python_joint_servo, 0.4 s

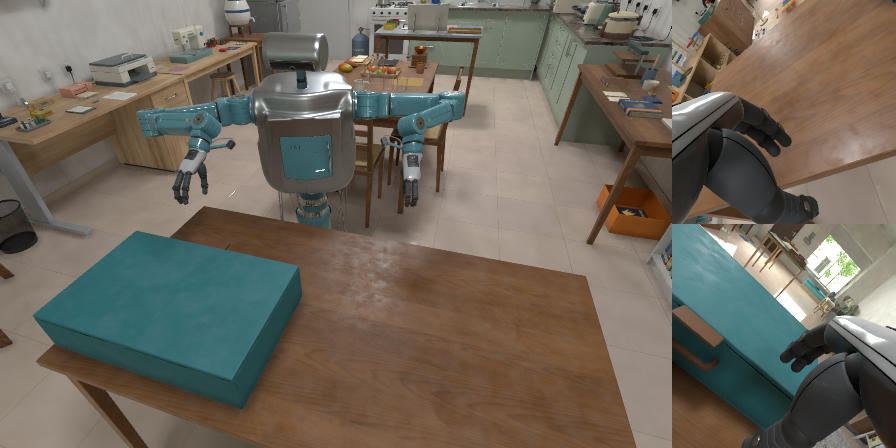R joints 102 73 -79 135 47 -89 79, 507 -328 1003, 24 -9 -97, 91 -33 26, 83, tips 15 -2 124, 22 96 125, 4 96 125. L joints 116 81 -99 128 67 -68 52, 482 332 951, 0 -1 -100, -100 0 0, 57, tips 15 -11 124, 21 -83 125, 4 -83 125. Torso joints 220. Base. Camera 1465 87 1592, -80 1 -60, 3 100 -2
right.servo_j([1.788, 1.277, -1.385, 2.357, 0.818, -1.553, 1.386])
right.gripper.move(0.083)
right.move_thumb(0.015, -0.002, 0.124)
right.move_index(0.022, 0.096, 0.125)
right.move_middle(0.004, 0.096, 0.125)
left.servo_j([2.027, 1.411, -1.730, 2.237, 1.165, -1.182, 0.911])
left.gripper.move(0.057)
left.move_thumb(0.015, -0.011, 0.124)
left.move_index(0.021, -0.083, 0.125)
left.move_middle(0.004, -0.083, 0.125)
torso.move(0.220)
base.move(0.000, 0.000, 0.000)

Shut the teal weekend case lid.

finish()
